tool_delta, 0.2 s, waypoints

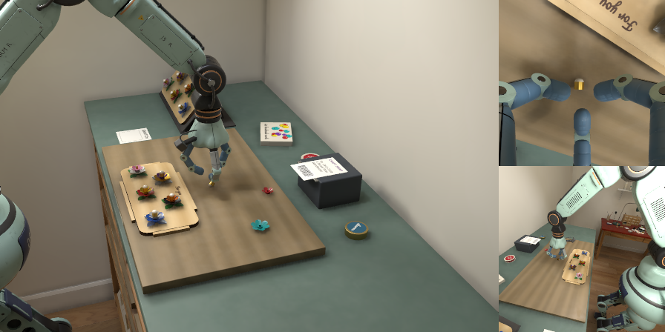R -88 706 1213, 0 100 0, -34 0 94, 26, tips 0 -21 133, 18 11 133, -18 11 132. Base. Camera 761, 0 49 87, 100 -1 0

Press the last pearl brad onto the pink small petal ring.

R497500504500500535501t500500499i501500500m500500500 B499500500
